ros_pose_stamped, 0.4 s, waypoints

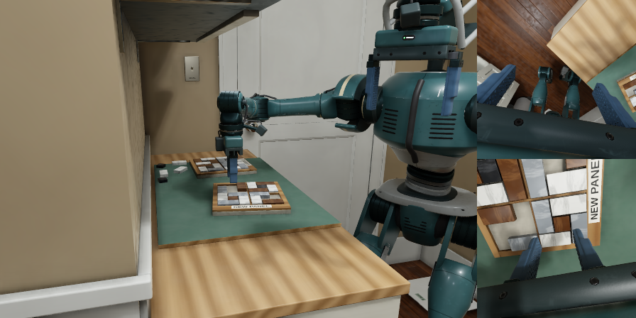R 435 -374 99, -1 0 -100, 60 80 0, 46. L 480 97 335, 0 0 -100, 0 -100 0, 110. Base. Camera 1096 312 398, -68 -68 -25, -71 71 -1
right_pose: {position: {x: 0.4350, y: -0.3741, z: 0.0994}, orientation: {x: -0.316, y: -0.949, z: 0.000, w: 0.003}}
right_gripper: {position: 0.0458}
left_pose: {position: {x: 0.4805, y: 0.0965, z: 0.3352}, orientation: {x: 1.000, y: 0.000, z: 0.000, w: 0.000}}
left_gripper: {position: 0.1100}
base: {forward: 0.0000, left: 0.0000, turn_left: 0.000}

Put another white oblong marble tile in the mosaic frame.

right_pose: {position: {x: 0.4350, y: -0.3744, z: 0.0992}, orientation: {x: -0.316, y: -0.949, z: -0.001, w: 0.003}}
left_pose: {position: {x: 0.4803, y: 0.0962, z: 0.3353}, orientation: {x: 1.000, y: 0.000, z: 0.000, w: 0.000}}
base: {forward: -0.0449, left: -0.0609, turn_left: 0.110}
